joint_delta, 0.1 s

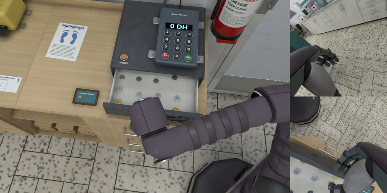R joints -20 -19 -43 105 -45 84 -55, 224 -624 140, -56 -51 -65, 55 35 -76, 28, tips 15 20 140, 21 63 141, 4 63 140, -12 64 136, -28 67 121. L joints -85 51 -72 78 17 55 20, 581 -67 187, 0 0 -100, -100 0 0, 114, tips 15 24 137, 21 -109 141, 4 -109 141, -13 -110 136, -28 -111 118. Torso joints 412. Camera 398 -449 820, -25 -31 -92, -79 61 1

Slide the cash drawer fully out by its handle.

R475528505566493495516499t500500500i500500500m500500500r500500500l500500500
